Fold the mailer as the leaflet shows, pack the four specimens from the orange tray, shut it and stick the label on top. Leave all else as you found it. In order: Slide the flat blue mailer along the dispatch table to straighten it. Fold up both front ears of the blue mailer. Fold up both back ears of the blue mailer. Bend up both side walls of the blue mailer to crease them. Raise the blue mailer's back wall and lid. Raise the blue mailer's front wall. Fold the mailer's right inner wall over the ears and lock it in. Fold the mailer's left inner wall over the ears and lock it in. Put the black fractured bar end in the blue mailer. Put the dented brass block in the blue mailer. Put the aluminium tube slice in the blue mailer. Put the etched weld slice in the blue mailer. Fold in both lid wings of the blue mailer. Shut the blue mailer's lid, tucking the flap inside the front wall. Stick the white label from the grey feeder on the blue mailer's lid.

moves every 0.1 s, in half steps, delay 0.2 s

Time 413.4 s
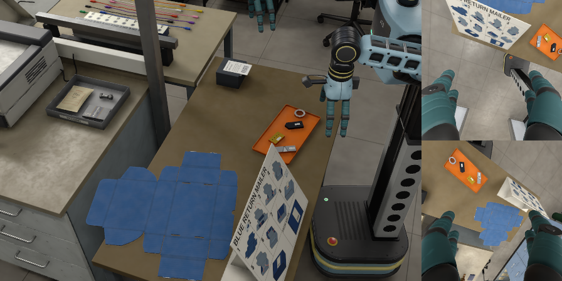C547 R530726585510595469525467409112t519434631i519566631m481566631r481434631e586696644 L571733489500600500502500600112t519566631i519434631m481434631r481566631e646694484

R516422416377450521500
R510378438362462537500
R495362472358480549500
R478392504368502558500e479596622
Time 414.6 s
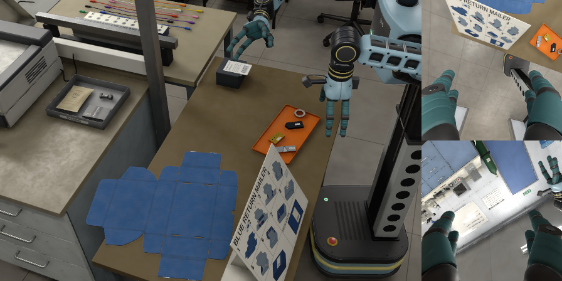C547 R520747569464508407579449465112t519434631i519566631m481566631r481434631e579735686 L571733489500600500502500600112t519566631i519434631m481434631r481566631e647694485

R514622525570552477500e487514467
R513592544567550467500e488512468
R516576567562548456500e491520471
R531572589559544449500e496532480
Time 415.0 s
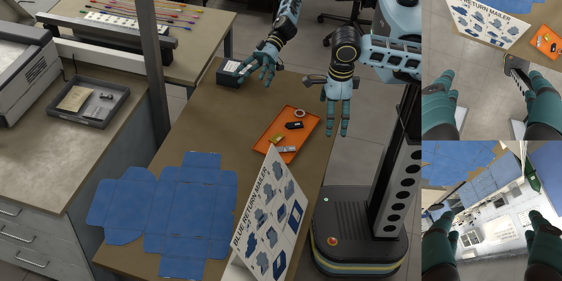C547 R522773573442546433556463426112t519434631i519566631m481566631r481434631e577739683 L571733489500600500502500600112t519566631i519434631m481434631r481566631e646694485

R547568604558536441500e501538487
R565562610555526438500e505540496
R577552607550518437500e506538500
R583538601547508439500e507534502
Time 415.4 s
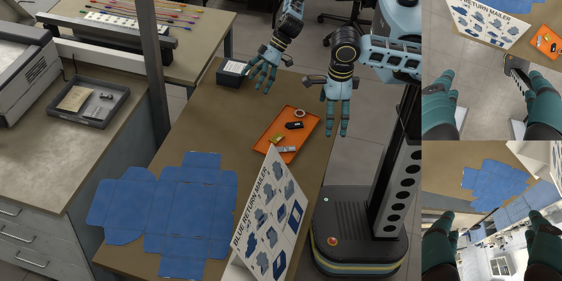C547 R529786589452581466528478407112t519434631i519566631m481566631r481434631e577745681 L571733489500600500502500600112t519566631i519434631m481434631r481566631e646694485

R581524591542502443500e507530502
R574514578536498449500e506526500
R565506567528494457500e506524500
R554500554521494466500e506520498
